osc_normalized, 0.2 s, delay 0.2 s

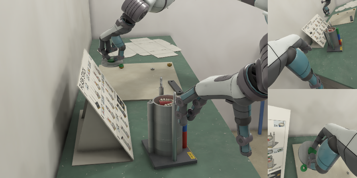R 779 -305 188, 0 -1 -100, 76 -65 1, 9, tips 24 36 134, 26 76 136, 9 56 79. L 551 501 262, 3 -23 -97, -66 73 -19, 119, tips 22 14 152, 30 -130 154, 6 -130 154. Base. Camera 734 1163 620, -3 -93 -36, -100 4 -4

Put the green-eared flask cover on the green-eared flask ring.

[-0.105, 0.271, 0.085, 0.005, 0.003, 0.156, 1.00, 0.000, 0.000, 0.000, 0.000, 0.000, 0.000, 0.000, 0.000, 0.000, 0.000, 0.000, 0.000, 0.000, 0.000, 0.000, -1.00, 0.000, 0.000, 0.000, 0.000, 0.000, 0.000, 0.000, 0.000, 0.000, 0.000, 0.000, 0.000]
